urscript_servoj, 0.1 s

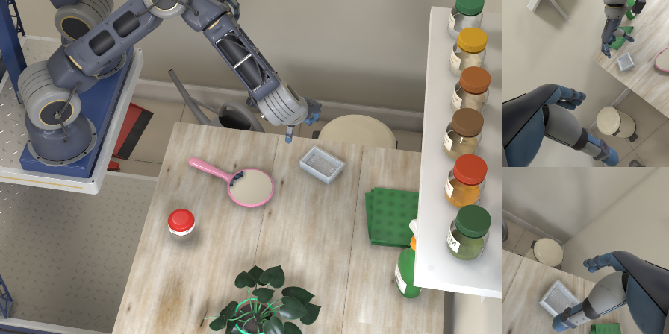R joints -34 51 -50 95 87 67 -115, 753 -22 152, 0 2 -100, 48 88 2, 81, tips 13 -9 104, 20 87 105, 5 88 105, -8 34 55. L joints -3 -18 -9 142 3 19 -8, 515 152 304, 0 0 -100, -100 0 0, 81, tips 13 10 103, 18 -89 104, 3 -89 105, -11 -90 102. Torso joints 506. Camera 864 -1286 1654, -11 60 -80, 99 17 -1
servoj([-0.5896, 0.8886, -0.8730, 1.6616, 1.5268, 1.1617, -2.0020]) # right
rq_move(0) # right
set_thumb([0.013, -0.009, 0.104]) # right
set_index([0.020, 0.087, 0.105]) # right
set_middle([0.005, 0.088, 0.105]) # right
set_ring([-0.008, 0.034, 0.055]) # right
servoj([-0.0607, -0.3171, -0.1600, 2.4771, 0.0462, 0.3366, -0.1468]) # left
rq_move(0) # left
set_thumb([0.013, 0.010, 0.103]) # left
set_index([0.018, -0.089, 0.104]) # left
set_middle([0.003, -0.089, 0.105]) # left
set_ring([-0.011, -0.090, 0.102]) # left
set_torso([0.506])

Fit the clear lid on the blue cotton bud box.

servoj([-0.5961, 0.8770, -0.8764, 1.6741, 1.5178, 1.1622, -2.0016]) # right
set_ring([-0.008, 0.034, 0.054]) # right
